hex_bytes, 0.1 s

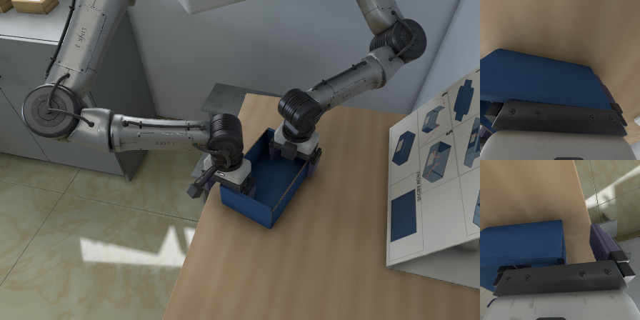R -50 703 502, -1 100 -6, -87 2 50, 94. L 113 709 595, 0 100 1, 86 0 -52, 94. Camera 733, -3 76 65, 100 4 0

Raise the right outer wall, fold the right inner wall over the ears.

7F37F58387F47E28000007FF800800800800800001
